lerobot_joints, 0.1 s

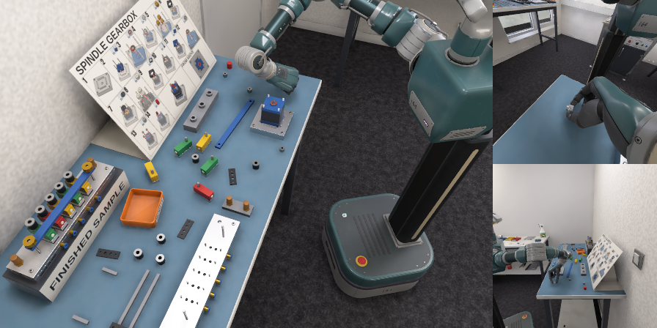R joints 113 44 -133 93 -54 106 67, 404 -293 32, -17 -45 -88, -94 34 1, 4, tips 16 32 124, 16 59 126, 7 44 68, -10 42 60, -22 40 55. Torso joints 601. Base. Camera 713 699 915, -11 -60 -79, -99 17 0
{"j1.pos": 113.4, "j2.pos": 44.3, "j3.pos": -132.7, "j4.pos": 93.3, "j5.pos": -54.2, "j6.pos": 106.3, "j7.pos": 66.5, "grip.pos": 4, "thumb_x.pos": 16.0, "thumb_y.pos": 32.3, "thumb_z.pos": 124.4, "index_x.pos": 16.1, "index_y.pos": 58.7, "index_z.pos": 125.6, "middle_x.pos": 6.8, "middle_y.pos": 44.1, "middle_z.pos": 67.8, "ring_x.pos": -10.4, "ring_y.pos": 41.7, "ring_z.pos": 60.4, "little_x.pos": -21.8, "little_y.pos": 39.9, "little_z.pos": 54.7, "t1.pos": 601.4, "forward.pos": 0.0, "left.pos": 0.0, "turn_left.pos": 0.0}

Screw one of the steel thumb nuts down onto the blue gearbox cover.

{"j1.pos": 114.3, "j2.pos": 45.4, "j3.pos": -132.8, "j4.pos": 94.0, "j5.pos": -53.9, "j6.pos": 105.4, "j7.pos": 65.3, "grip.pos": 0, "thumb_x.pos": 16.5, "thumb_y.pos": 36.3, "thumb_z.pos": 123.4, "index_x.pos": 16.7, "index_y.pos": 54.6, "index_z.pos": 124.4, "middle_x.pos": 6.8, "middle_y.pos": 44.1, "middle_z.pos": 68.0, "ring_x.pos": -10.6, "ring_y.pos": 41.9, "ring_z.pos": 60.3, "little_x.pos": -21.3, "little_y.pos": 39.9, "little_z.pos": 54.8, "t1.pos": 602.0, "forward.pos": 0.0, "left.pos": 0.0, "turn_left.pos": 0.0}
